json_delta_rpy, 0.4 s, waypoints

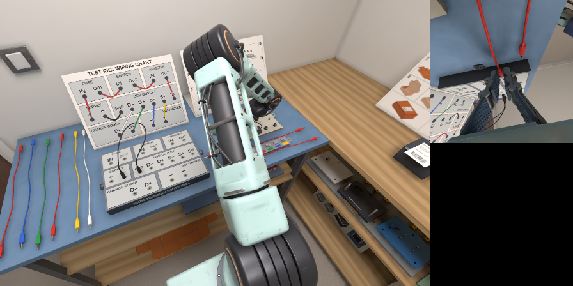R 458 -102 57, 2 70 -71, -100 -2 -5, 11. Base. Camera -8 103 682, 60 -27 -75, -41 -91 0

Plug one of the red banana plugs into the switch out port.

{"arm": {"position": {"x": 3.5, "y": 76.8, "z": 86.0}, "rotation": {"roll": -18.3, "pitch": -11.0, "yaw": 10.1}, "grip": 0.04}, "base": {"forward": -0.1, "left": 0.1, "turn_left": 0.0}}
